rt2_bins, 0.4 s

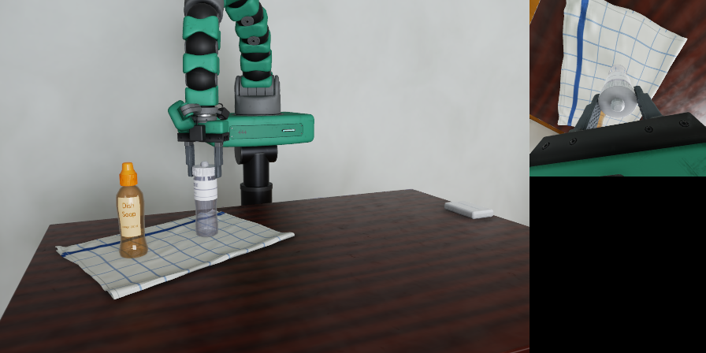R 494 -285 165, 0 0 -100, 55 83 -1, 56. Camera 1467 -467 347, -93 32 -20, 33 95 -1

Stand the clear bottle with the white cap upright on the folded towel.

0 128 128 126 128 128 128 133
